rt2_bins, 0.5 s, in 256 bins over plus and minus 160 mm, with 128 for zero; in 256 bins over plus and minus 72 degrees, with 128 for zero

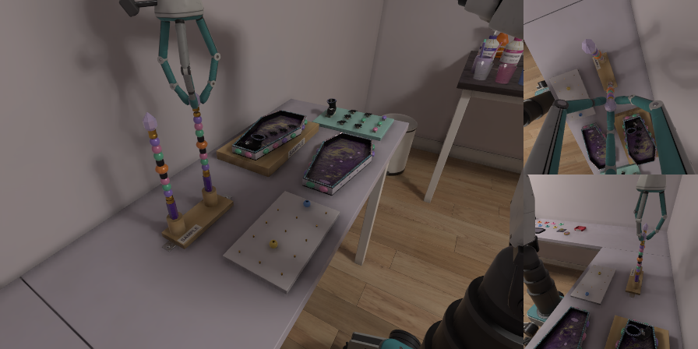R 601 35 277, 0 0 -100, 66 -75 1, 18, tips 0 -16 199, 14 7 199, -13 7 199. Camera 167 430 492, 47 -67 -57, -83 -56 -3

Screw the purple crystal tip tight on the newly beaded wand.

0 127 129 128 128 128 174 218 128 122 129 136 133 130 121 132 130
